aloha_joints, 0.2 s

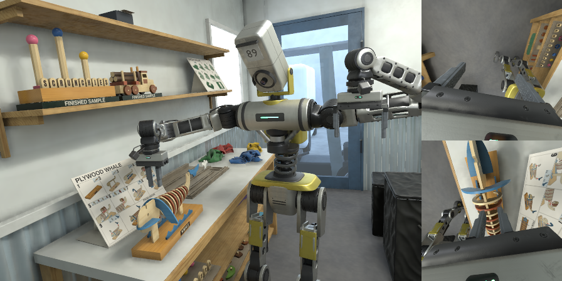R joints 69 61 -61 99 -98 103 18, 440 -335 227, -3 -1 -100, 28 -96 1, 26. L joints 162 85 -123 130 -58 115 -129, 248 328 390, 0 0 -100, 0 -100 0, 110. Torso joints 474. Base. Camera 1159 418 553, -82 -55 -18, -54 83 -9
[2.829, 1.476, -2.139, 2.273, -1.013, 2.009, -2.250, 1.00, 1.205, 1.071, -1.064, 1.727, -1.712, 1.806, 0.310, 0.24, 0.474, 0.000, 0.000, 0.000]

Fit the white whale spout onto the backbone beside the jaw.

[2.830, 1.477, -2.138, 2.274, -1.013, 2.010, -2.250, 1.00, 1.112, 1.243, -1.055, 1.877, -1.672, 1.740, 0.277, 0.24, 0.474, 0.000, 0.000, 0.000]
